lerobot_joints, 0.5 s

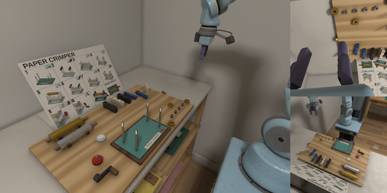R joints 31 7 0 111 -20 72 -57, 398 -201 1080, 2 0 -100, -11 99 -1, 46. Torso joints 478. Camera 207 479 1277, 50 -69 -52, -81 -59 2
{"j1.pos": 30.5, "j2.pos": 6.7, "j3.pos": -0.3, "j4.pos": 110.9, "j5.pos": -19.8, "j6.pos": 72.5, "j7.pos": -57.5, "grip.pos": 65, "t1.pos": 477.5}

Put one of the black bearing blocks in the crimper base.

{"j1.pos": 29.0, "j2.pos": 14.6, "j3.pos": 8.9, "j4.pos": 110.6, "j5.pos": -14.5, "j6.pos": 55.9, "j7.pos": -91.6, "grip.pos": 42, "t1.pos": 477.5}
